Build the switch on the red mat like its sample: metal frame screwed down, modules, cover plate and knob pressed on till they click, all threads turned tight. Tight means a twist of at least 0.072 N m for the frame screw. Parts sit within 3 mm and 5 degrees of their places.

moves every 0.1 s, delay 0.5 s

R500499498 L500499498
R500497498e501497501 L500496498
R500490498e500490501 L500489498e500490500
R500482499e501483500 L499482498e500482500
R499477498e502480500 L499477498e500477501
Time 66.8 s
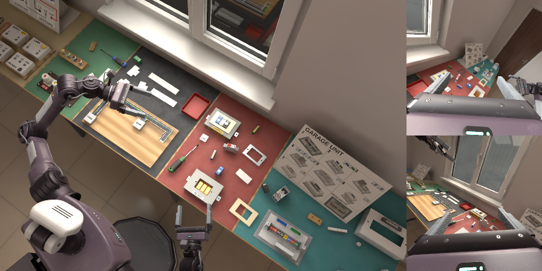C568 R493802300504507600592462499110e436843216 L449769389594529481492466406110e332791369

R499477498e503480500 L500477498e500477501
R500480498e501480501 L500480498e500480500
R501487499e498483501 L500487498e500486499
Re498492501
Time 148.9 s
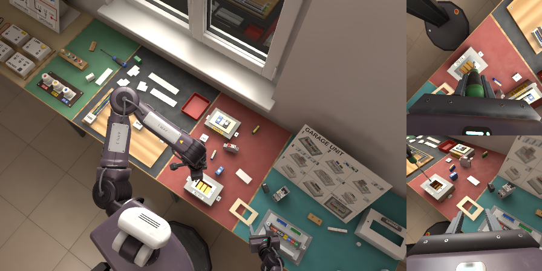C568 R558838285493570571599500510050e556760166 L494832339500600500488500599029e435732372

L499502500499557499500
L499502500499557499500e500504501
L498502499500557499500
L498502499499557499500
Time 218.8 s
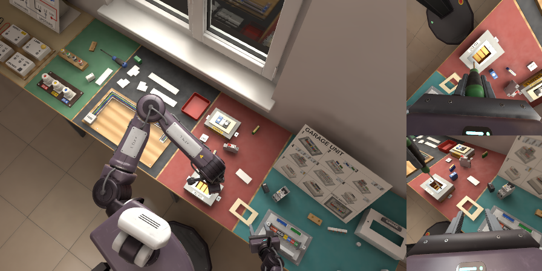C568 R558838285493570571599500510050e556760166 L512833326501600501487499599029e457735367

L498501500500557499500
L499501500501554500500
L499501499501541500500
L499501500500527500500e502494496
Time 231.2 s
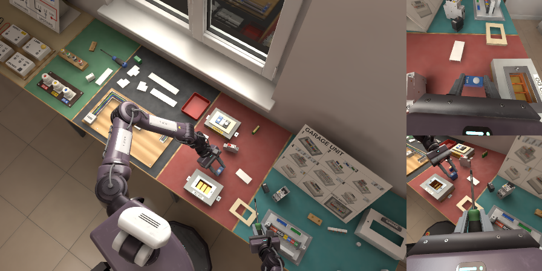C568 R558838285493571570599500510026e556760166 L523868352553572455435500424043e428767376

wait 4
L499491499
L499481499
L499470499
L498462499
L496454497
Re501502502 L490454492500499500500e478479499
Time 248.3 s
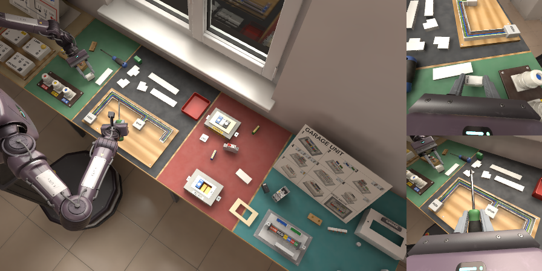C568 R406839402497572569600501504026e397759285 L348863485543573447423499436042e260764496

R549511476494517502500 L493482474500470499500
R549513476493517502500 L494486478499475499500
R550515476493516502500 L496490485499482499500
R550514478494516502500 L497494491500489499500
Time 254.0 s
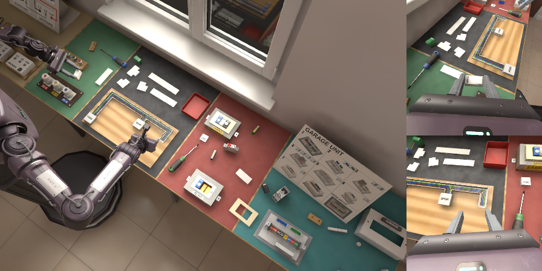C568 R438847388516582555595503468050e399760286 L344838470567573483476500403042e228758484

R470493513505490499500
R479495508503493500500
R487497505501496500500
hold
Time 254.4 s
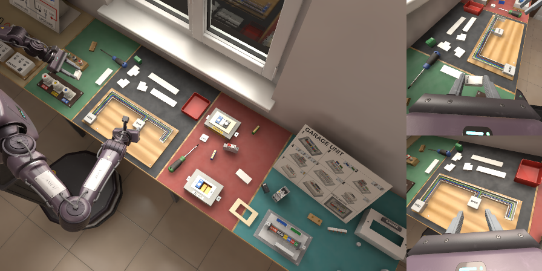C568 R416841398503576565600502493050e397759285 L344838470567573483476500403042e228758484

hold
hold
hold
hold
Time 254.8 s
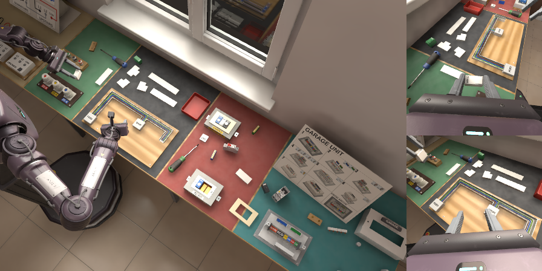C568 R402838404493571570600500509050e398760286 L344838470567573483476500403042e228758484

R500500498
hold
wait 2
B500499500
B501495500
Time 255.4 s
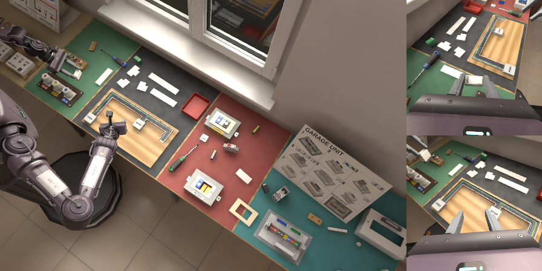C568 R401838405493571570599500510050e398761286 L344838470567573483476500403042e228758484

B503490500
B504486500
B505481500
B506476500
B508472501
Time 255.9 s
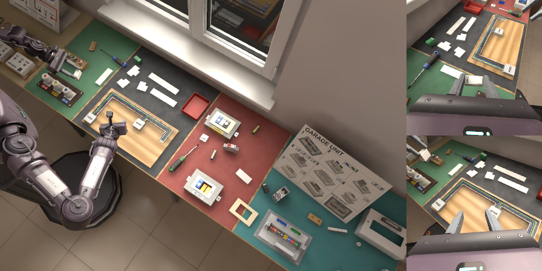C568 R401838405493571570599500510050e398760286 L344838470567573483476500403042e228758484

B509467501
R500500499 B510463500
B511459500
B512456500
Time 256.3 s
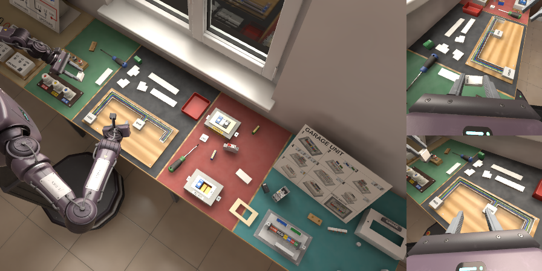C568 R406838401493571570599500510050e403761283 L349838467567572483476500403042e233758481

B513452501
B514449501
B515445501
B515443500
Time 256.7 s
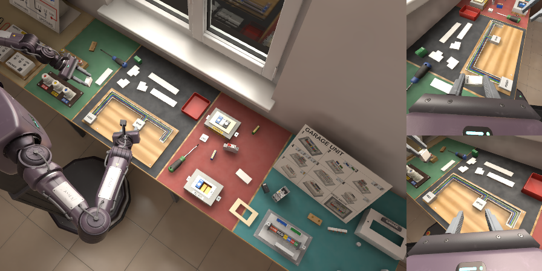C568 R418838393493571570599500510050e416761274 L361838459567572484476500403042e245758472

B516440500
B517438500
B517436501
B518435501
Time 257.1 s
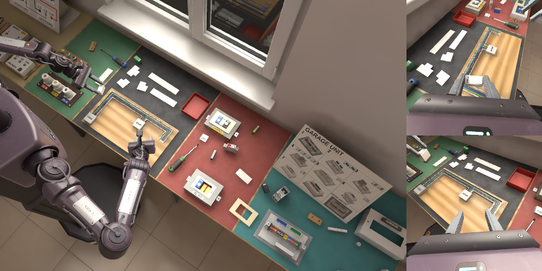C568 R439838379492571570599500511050e440761259 L382838445567572484476500403042e268758457

B518434501
B518433501
B518432501
B519432500
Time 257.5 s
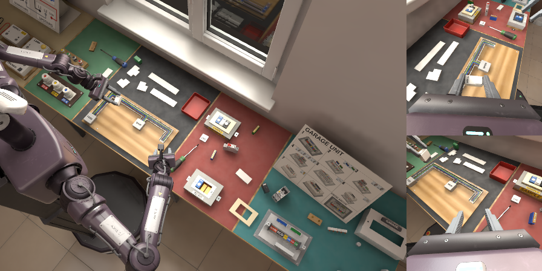C568 R462838364492571570599500511050e463761243 L405838429567572484476500403042e292758441

B519432500
B518433501
B518434501
B518435501
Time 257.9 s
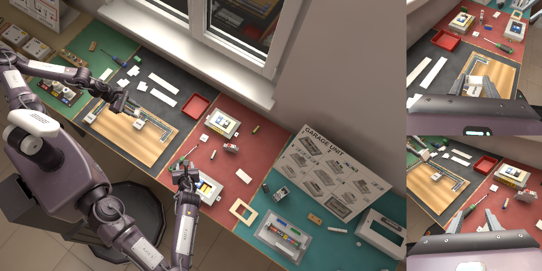C568 R484838349492571570599500511050e483761231 L427838414567573484477500403042e310758428

B517436501
B516438501
B516441500
B516443500
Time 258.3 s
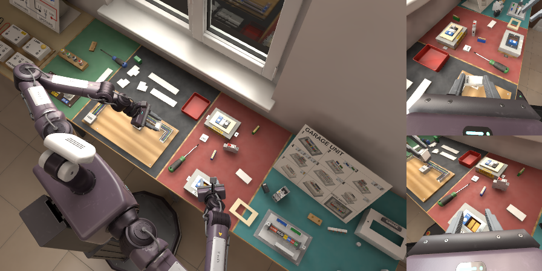C568 R511838332492571570599500511050e509761213 L453838397567573484477500403042e336758410

B515446500
B514449501
B513452501
B512456501
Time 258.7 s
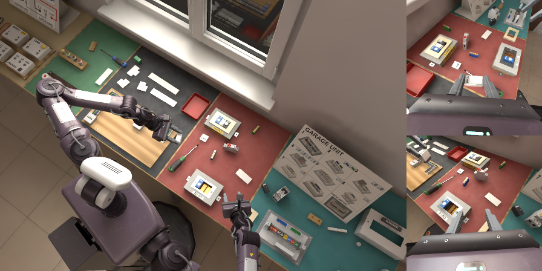C568 R538838314492571570599500511050e539761193 L480838379567573484477500403042e366758390

B510460500
B509463500
B509468500
B508472501
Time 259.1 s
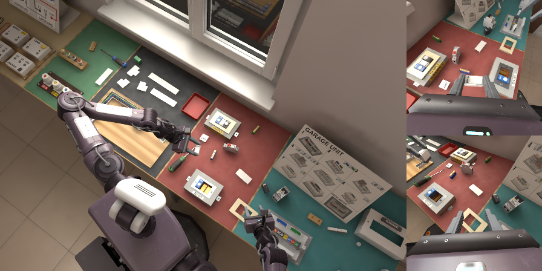C568 R556838302492571570599501511050e555761183 L499838367567573484477500403042e382758380

B506477500
B505481500
B504486500
B503491500
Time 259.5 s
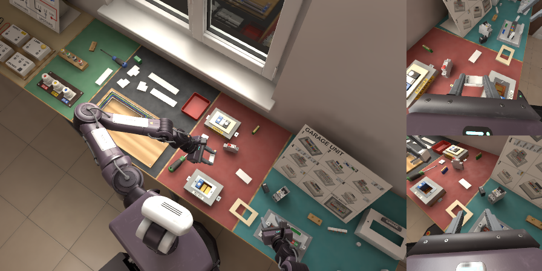C568 R572838291492571570599501512050e571760173 L514838356567573485477500403042e397758369

hold
hold
hold
hold
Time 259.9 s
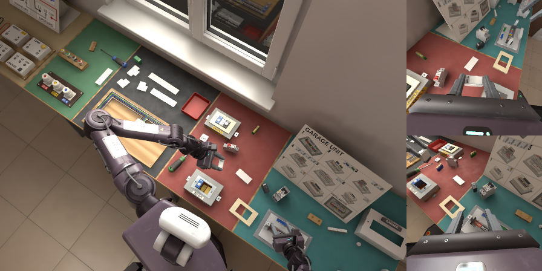C568 R582838285491571570599501512050e580761167 L524838350567573485477500403042e407758363

hold
hold
L494501494500503500500
L486503488500506500500
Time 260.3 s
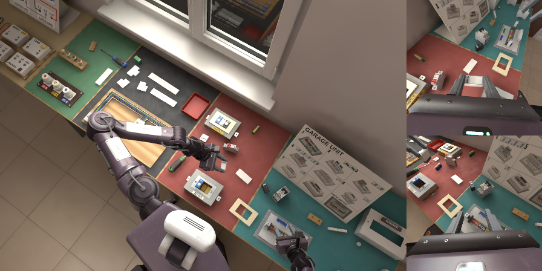C568 R584838284491571570599501512050e582761166 L526838349567573485477500403042e409758361

L477506481500510500500
L471508476500514500500
L465511472499517501500
L464515470499518501500
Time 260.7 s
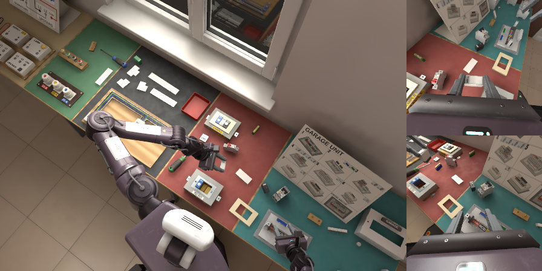C568 R583838284492571570599500512050e582761166 L525838349567573484477500403042e408758361

L472521477500514501500
L482524486500509501500
L491521493
L497515497
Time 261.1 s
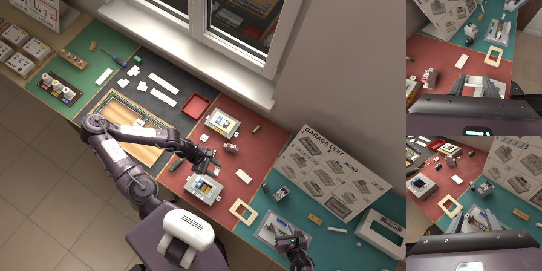C568 R583838284492571570599500512050e582761166 L517840342564573475463500407042e403758358

L499508499
hold
hold
hold
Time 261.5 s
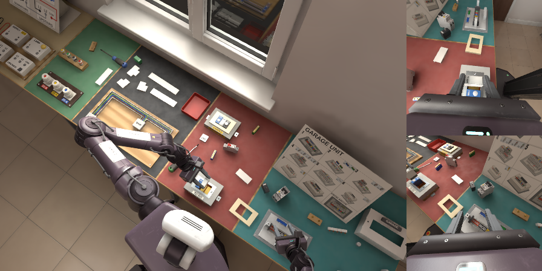C568 R583838284492571570599500512050e582761166 L504850332556573461444499417042e402758357

L500499500
hold
hold
hold
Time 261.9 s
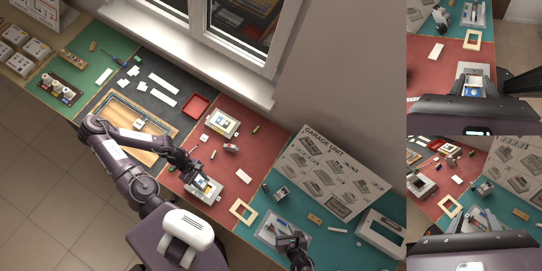C568 R583838284492571570599500512050e582761166 L504854331556573461444499417042e403758357

hold
hold
L499501500500500499500
L498503501
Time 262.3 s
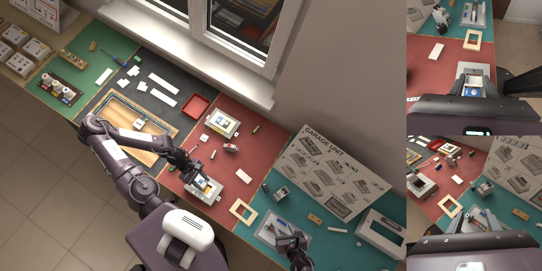C568 R583838284492571570599500512050e582761166 L504854332556573461444499417042e403758357

L498505500
L499505499
L499504499
L499504499
L500505499
L500505500
